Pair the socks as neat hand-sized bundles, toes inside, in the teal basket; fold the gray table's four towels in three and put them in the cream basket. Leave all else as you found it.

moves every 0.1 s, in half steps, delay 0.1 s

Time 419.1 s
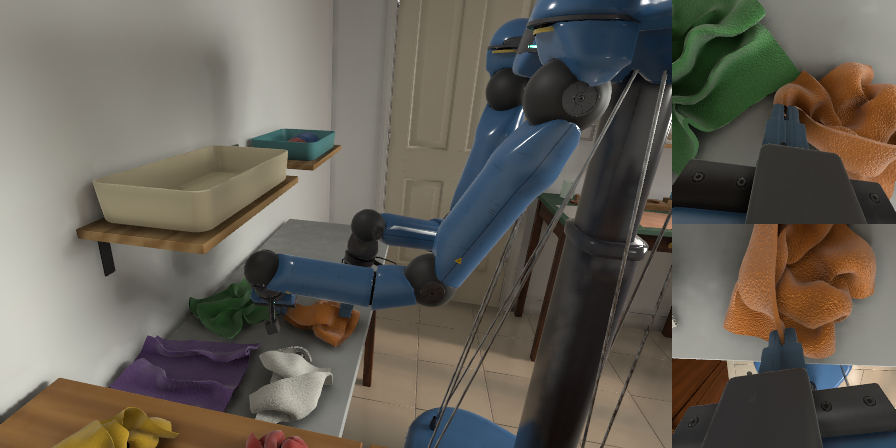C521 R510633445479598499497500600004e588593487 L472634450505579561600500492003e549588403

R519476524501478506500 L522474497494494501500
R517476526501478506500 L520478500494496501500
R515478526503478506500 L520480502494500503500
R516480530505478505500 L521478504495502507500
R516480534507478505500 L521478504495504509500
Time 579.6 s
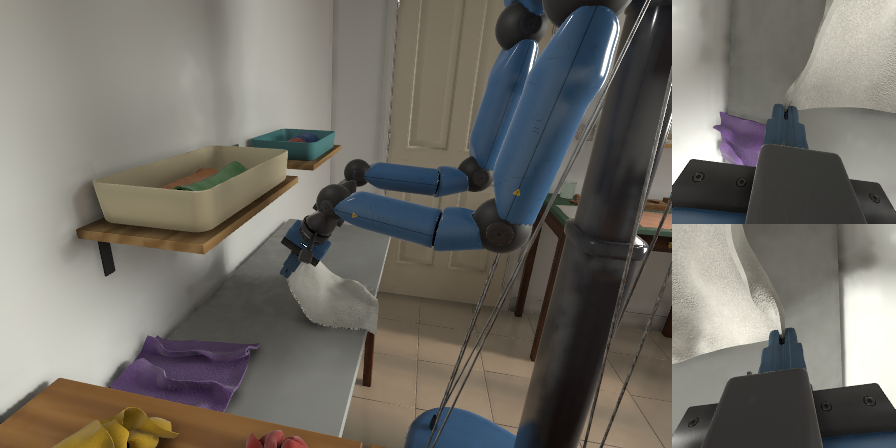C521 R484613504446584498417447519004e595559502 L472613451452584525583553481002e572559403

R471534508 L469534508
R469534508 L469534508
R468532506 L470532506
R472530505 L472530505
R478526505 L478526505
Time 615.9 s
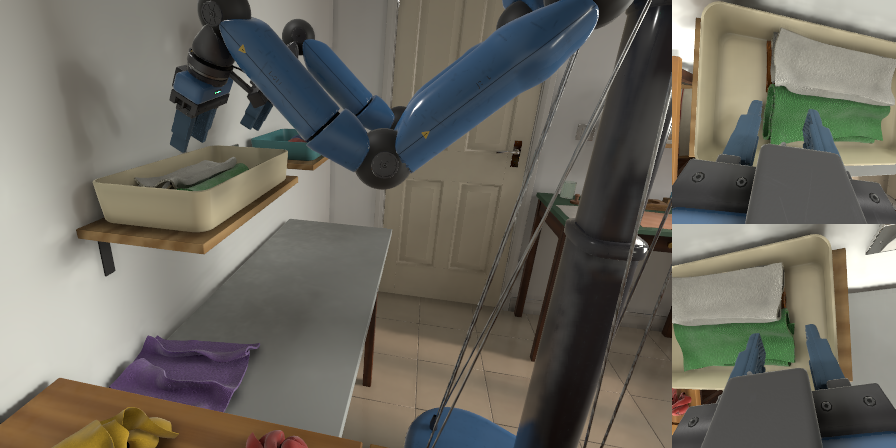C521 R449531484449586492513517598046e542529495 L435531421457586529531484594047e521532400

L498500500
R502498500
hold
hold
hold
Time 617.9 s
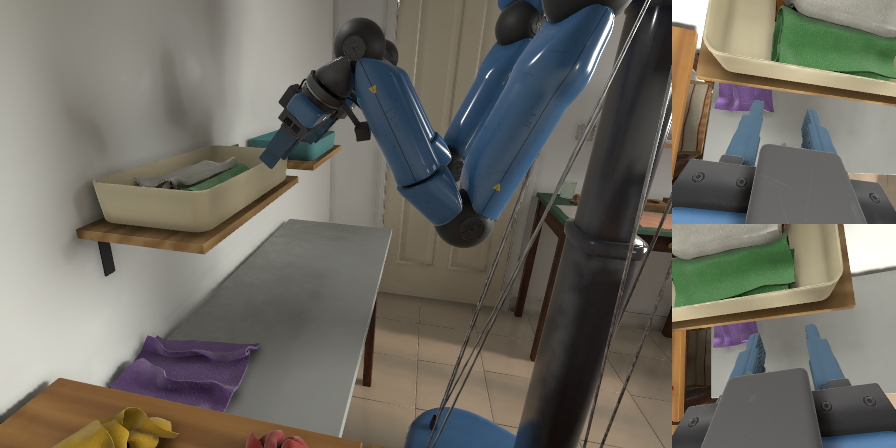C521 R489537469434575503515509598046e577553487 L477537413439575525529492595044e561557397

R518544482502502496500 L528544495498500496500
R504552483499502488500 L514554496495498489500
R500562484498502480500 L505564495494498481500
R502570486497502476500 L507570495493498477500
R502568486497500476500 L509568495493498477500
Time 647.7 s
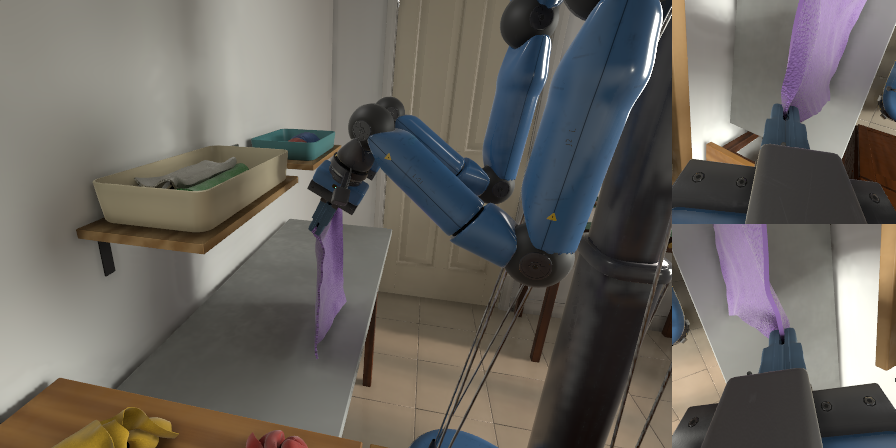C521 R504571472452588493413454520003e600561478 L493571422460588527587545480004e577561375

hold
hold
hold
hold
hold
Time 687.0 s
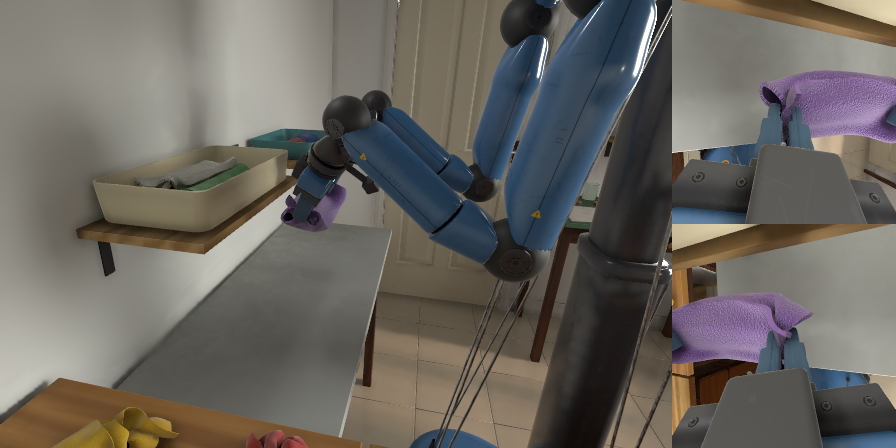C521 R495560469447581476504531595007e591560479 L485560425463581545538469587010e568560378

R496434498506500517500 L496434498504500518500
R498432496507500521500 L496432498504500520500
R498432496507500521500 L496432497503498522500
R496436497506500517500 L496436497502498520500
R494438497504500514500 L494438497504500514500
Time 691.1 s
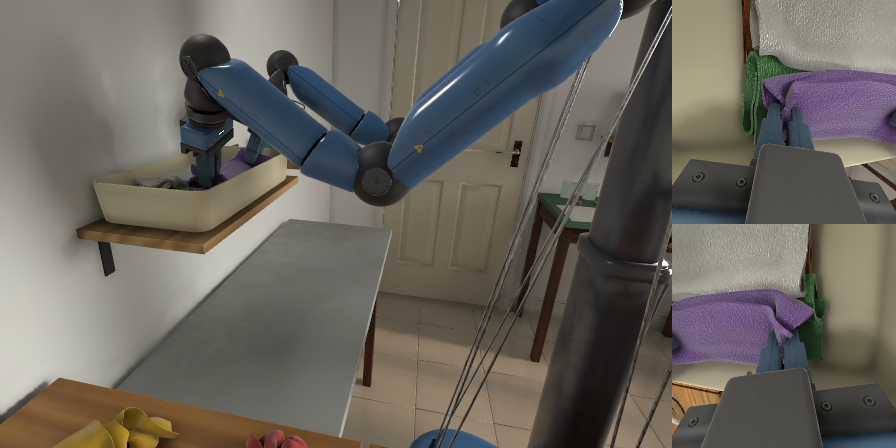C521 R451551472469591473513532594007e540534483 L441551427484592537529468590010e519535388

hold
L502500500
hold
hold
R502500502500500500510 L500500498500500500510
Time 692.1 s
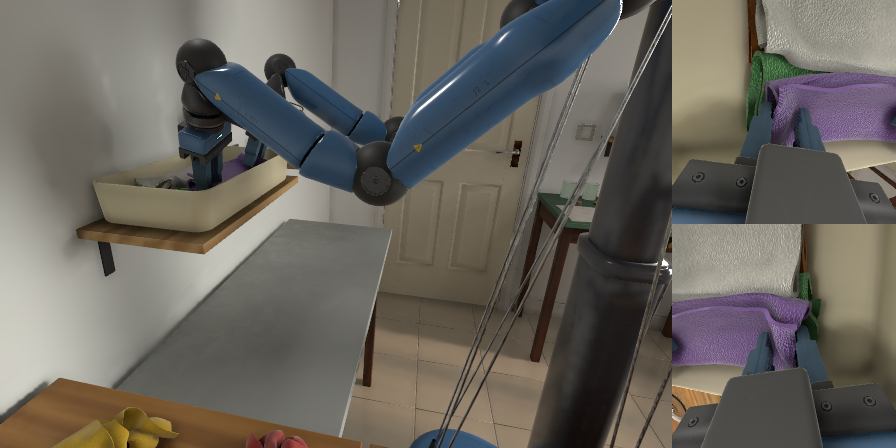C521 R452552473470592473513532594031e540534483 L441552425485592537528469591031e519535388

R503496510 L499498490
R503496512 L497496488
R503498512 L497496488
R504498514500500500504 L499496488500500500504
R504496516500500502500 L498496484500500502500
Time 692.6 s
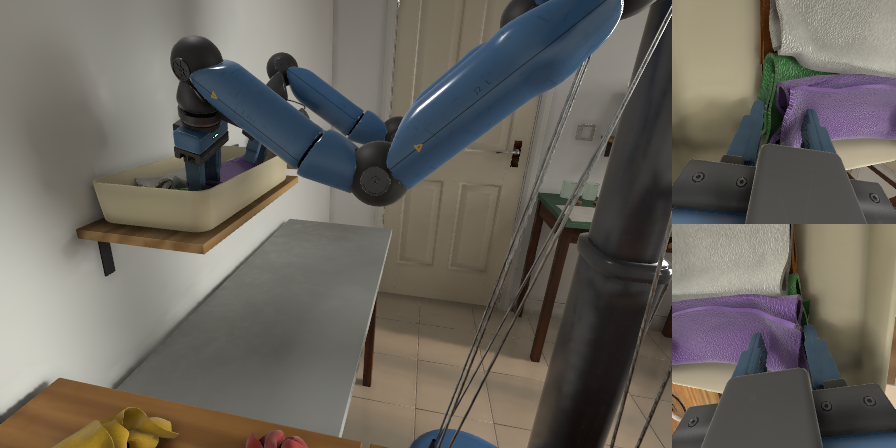C521 R452551477470592473513532594046e540534485 L440551422485592537528469591046e518535386

R504494516 L496494482
R506494515500500502500 L496494484500500502500
R506492515502500502503 L496492484500500502503
R504488514502500504500 L498488486500500504500
R503482512501500506500 L498484486503500506500
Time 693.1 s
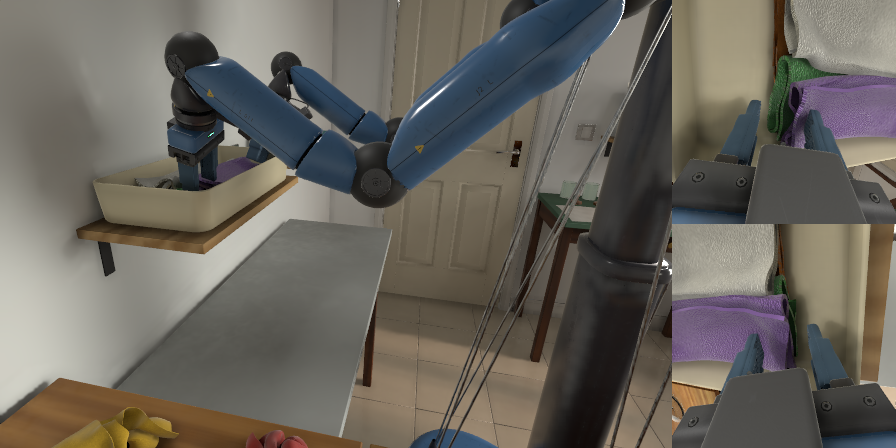C521 R453549481468591474512531594049e541535487 L439549418483591537529469590049e518535384

R505478511501500508500 L501480488503500508500
R505474509503500512500 L501474490501500512500
R507468505506500513500 L505468493502500514500
R510464501506502515500 L511462495502500516500
R516458498506502517500 L515458494500498520500
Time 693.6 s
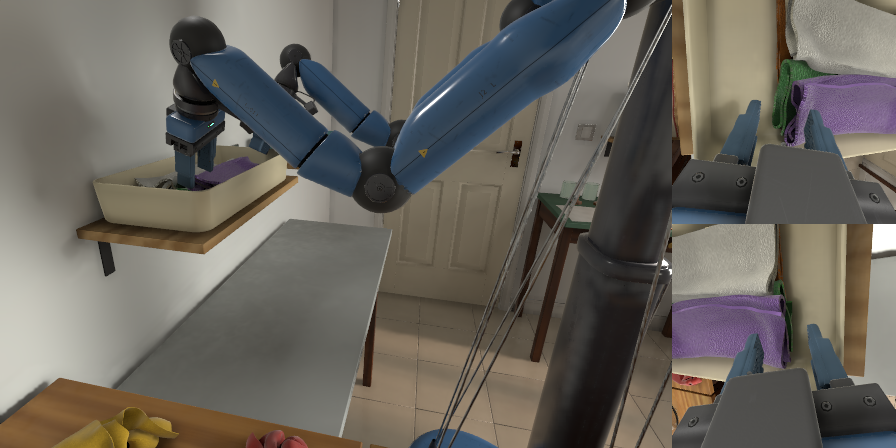C521 R455541483458588477509529595049e544537487 L440541415472588539533471590049e520537383

R518456498508502519500 L515458494500498520500
R516464498506500515500 L514466496502500516500
R510476499503500512500 L510474497501500512500
R504488500 L506488497
hold
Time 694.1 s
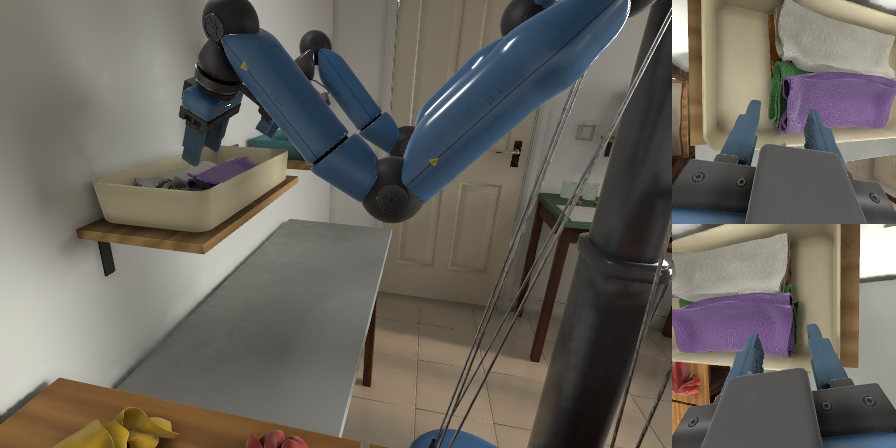C521 R459533483447583482507526596049e547540486 L443533414460583539535475590049e523540382

L498500500500500500500
hold
hold
hold
R512496501503502506504 L510496497501498506504
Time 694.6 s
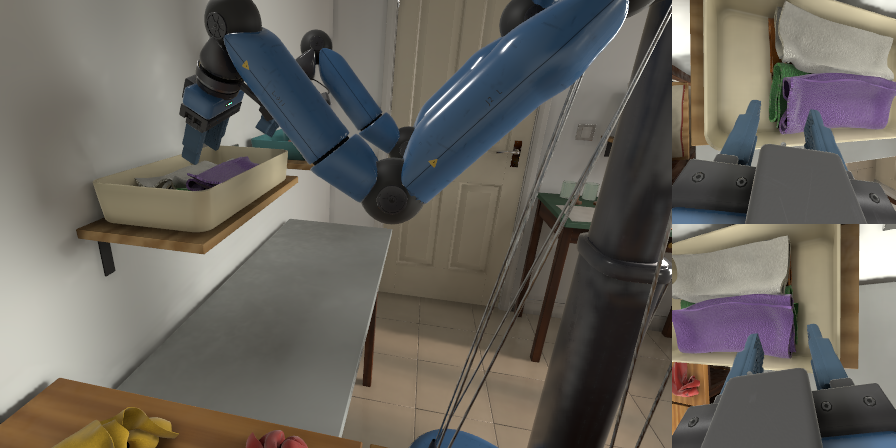C521 R458533483447583482507526596049e547540486 L443533414460583539535475590049e523540382

R523492503505502509506 L519492492499498510506
R537490504505502511500 L533488486499498512500
R549488506508502513509 L544486481500498516509
R557486507508502513500 L552488478500498516500
R563486506506502513503 L555488475500498514503
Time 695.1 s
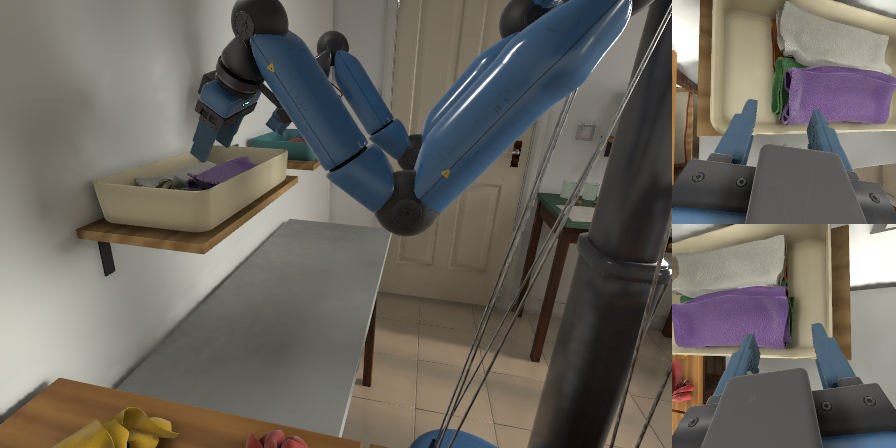C521 R467531484438578487506521598058e556547485 L451531411450578538536479591058e532547380

R561492507506502513500 L554492477500496514500
R558498509507504511504 L552498478499496512504
R560504511507504509500 L552504480497496510500
R562510511507504507504 L554510479497496510504
R560516513507506505500 L552516480497496510500
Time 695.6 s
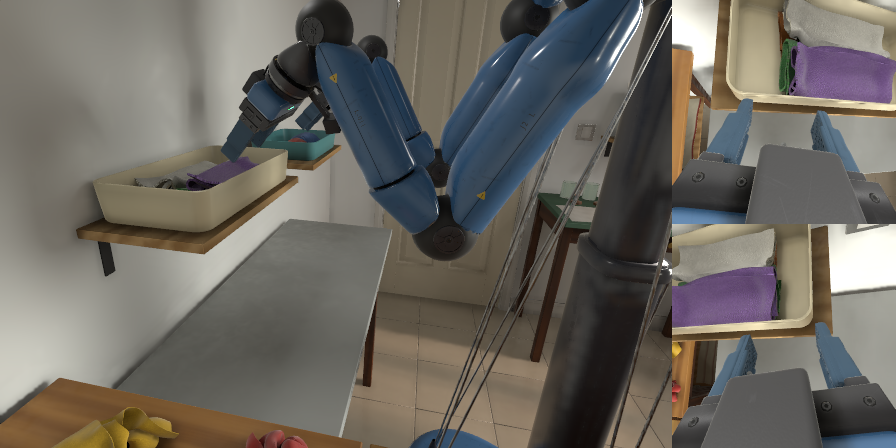C521 R484530486430571494507516599069e572555483 L466530404439571535535484592069e548555377

R556520513507504505500 L550520480497496508500
R550522512504504503500 L544522485497496504500
R542526511504504502500 L537526487496496502500
R535532510 L531532490
R531536510502502500500 L527536491498498500500
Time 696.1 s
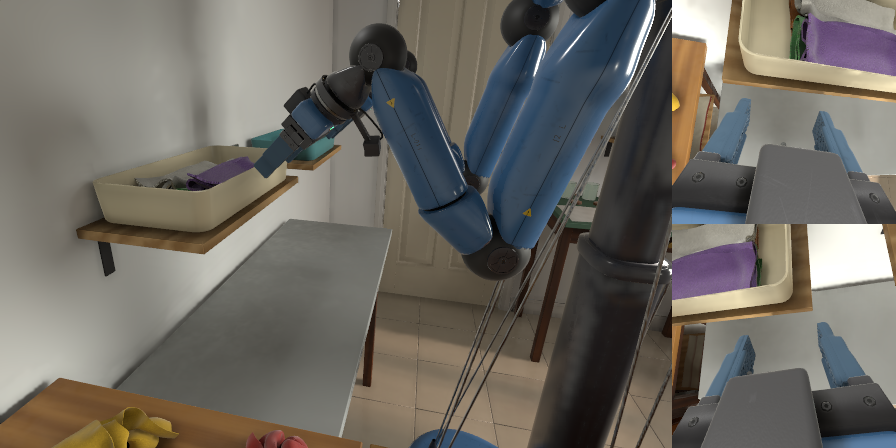C521 R499537490427568500511511599069e590560481 L479537400434569531533489594069e566560375

R525532509502504500500 L521530491498498500500
R517522504 L516522496
R508510501 L508512497
hold
L498500500
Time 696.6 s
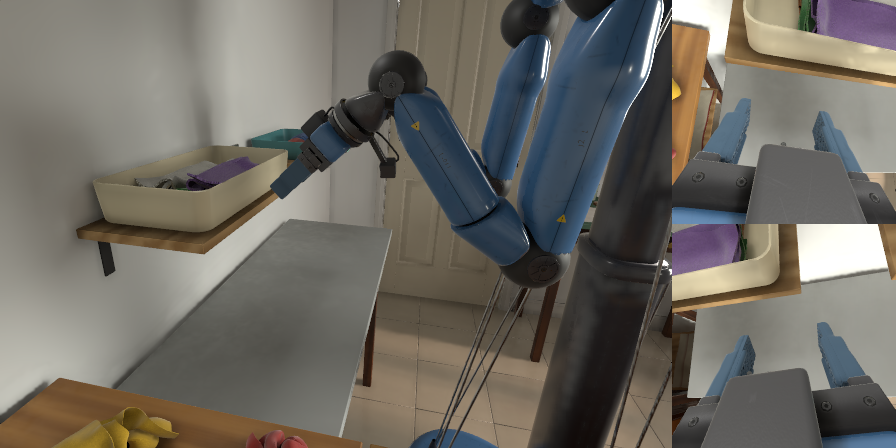C521 R503542491427568502512510599069e599561479 L482542398434569530532490594069e575561374

hold
hold
hold
hold
hold
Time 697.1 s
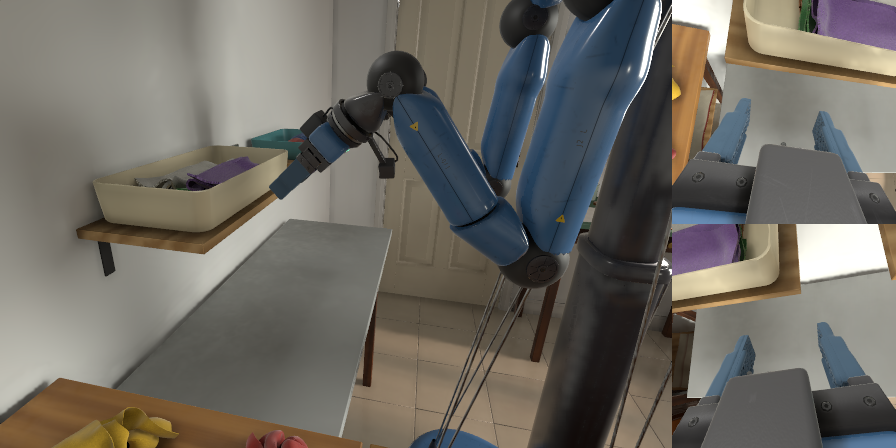C521 R503542491427569502512510599069e599561479 L482542398434569530532490594069e575561374

hold
hold
hold
hold
hold
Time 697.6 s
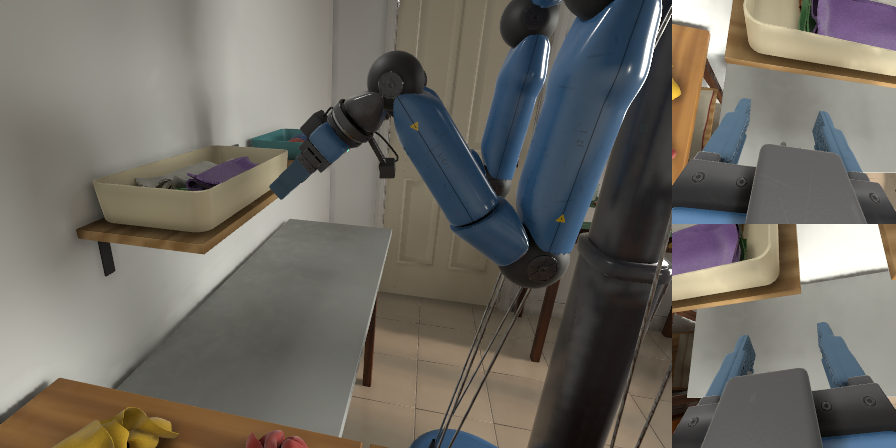C521 R503542491427569502512510599069e599561479 L482542398434569530532490594069e575561374

hold
hold
hold
hold
hold
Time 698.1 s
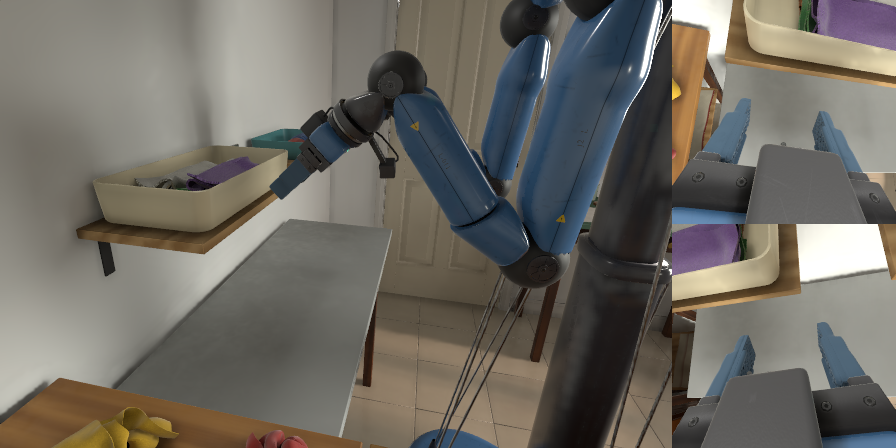C521 R503542491427569502512510599069e599561479 L482542398434569530532490594069e575561374

done
